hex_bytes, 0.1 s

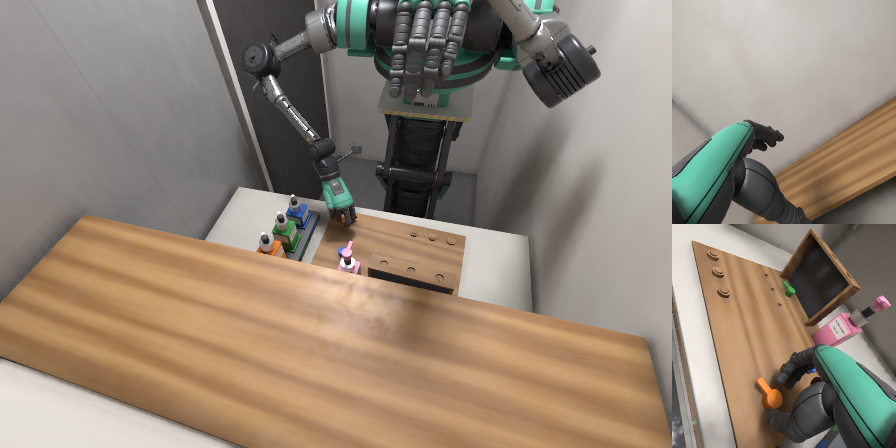R -32 807 664, 0 100 0, 39 0 -92, 33, tips 15 23 124, 24 71 125, 6 71 125, -10 40 67, -21 39 60. L 71 230 394, -14 87 -48, 24 50 83, 96, tips 15 12 123, 21 -106 124, 4 -106 125, -13 -107 122, -28 -104 102. Base. Camera 855, -6 78 62, 100 8 0

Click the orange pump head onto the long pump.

8017F9841800800800A60800800800800800800800800800800800800800800800800800800800800800000800800800800800800800800800800800800800800800800800800
